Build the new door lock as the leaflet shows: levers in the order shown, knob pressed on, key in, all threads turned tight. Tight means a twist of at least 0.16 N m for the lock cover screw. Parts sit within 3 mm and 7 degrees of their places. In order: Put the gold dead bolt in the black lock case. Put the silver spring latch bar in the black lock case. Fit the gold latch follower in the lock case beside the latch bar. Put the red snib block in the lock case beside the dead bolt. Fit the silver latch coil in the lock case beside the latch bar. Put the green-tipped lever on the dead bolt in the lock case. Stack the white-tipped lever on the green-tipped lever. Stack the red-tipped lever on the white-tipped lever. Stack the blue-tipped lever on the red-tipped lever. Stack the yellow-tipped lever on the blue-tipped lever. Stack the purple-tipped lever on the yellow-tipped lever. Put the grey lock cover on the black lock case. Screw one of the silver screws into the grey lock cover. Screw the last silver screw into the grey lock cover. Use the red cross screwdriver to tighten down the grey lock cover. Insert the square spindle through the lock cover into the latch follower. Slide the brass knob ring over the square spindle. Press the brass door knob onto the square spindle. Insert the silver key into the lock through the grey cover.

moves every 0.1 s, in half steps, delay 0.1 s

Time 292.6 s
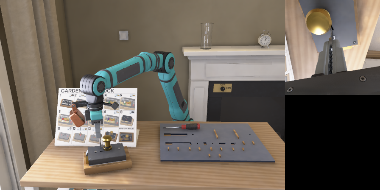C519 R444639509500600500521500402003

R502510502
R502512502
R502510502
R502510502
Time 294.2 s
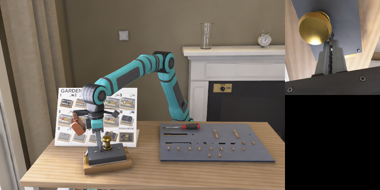C519 R444648509500600500521500402003

hold
R502496500
hold
hold
hold
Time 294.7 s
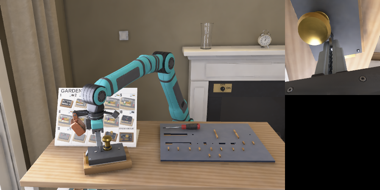C519 R444649509500600500521500402003

R502498502500500500511
hold
hold
hold
R502494502
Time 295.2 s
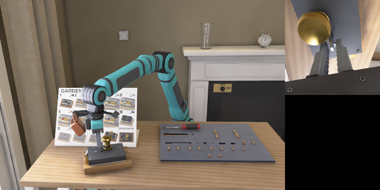C519 R444649509500600500521500402014

R503480503
R502460502500500500506
R502424502
R502388502500500500519
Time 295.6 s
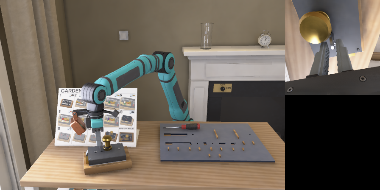C519 R444646509501600500521500402020

R502360502
R503346503500500500519
R504344501
R506344501
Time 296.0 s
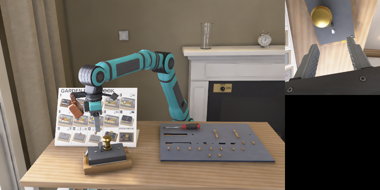C519 R444625509500600500521500402058

R510354502
R513366505
R521404507500500500500
R527446508500500500503
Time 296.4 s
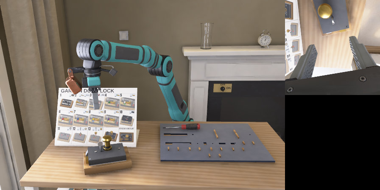C519 R445600509500600500521500402058

R529510508
R525564507
R517602506
R512612503
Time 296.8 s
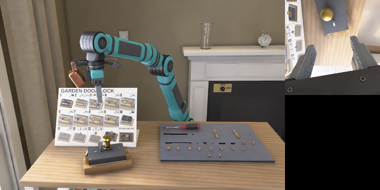C519 R449598510500600500521500402061

R508594502
R503570503
R503536503
R502514502
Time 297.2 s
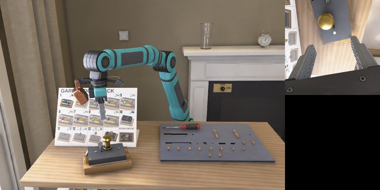C519 R450616510501600501521500402061

hold
hold
hold
hold
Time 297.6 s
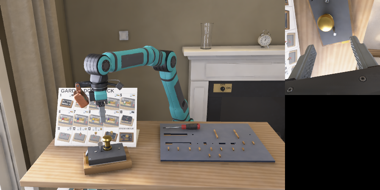C519 R450618510500600500521500402061

hold
hold
hold
hold
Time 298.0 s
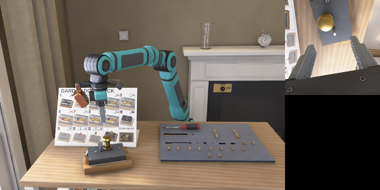C519 R450618510500600500521500402061

hold
hold
hold
hold
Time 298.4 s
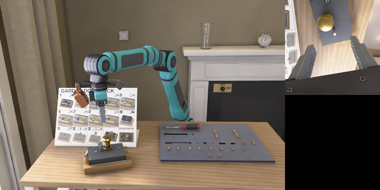C519 R450618510500600500521500402061

done
